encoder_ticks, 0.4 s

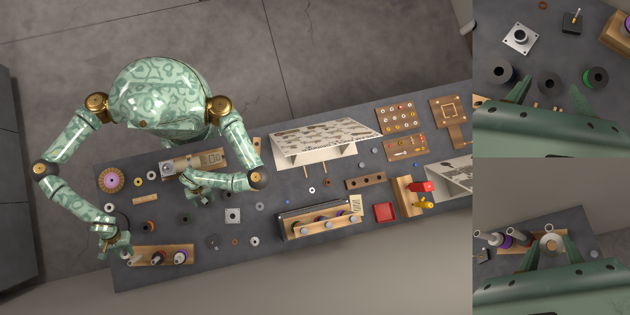R joints 119 33 -107 91 89 -64 -107, 678 -141 196, 66 14 -74, 21 -98 0, 44. L joints 114 35 -114 132 93 -106 -23, 459 167 74, 49 20 -85, 37 -93 -1, 74. Torso joints 260. Base. Camera 412 307 1405, -12 0 -99, -3 100 1
3403,2426,834,3087,3057,1317,833,44,3346,2443,750,3553,3104,845,1781,74,260,0,0,2048

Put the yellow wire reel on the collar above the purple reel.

3348,2403,848,3035,2909,1406,849,34,3346,2442,750,3553,3104,845,1782,74,260,0,0,2048
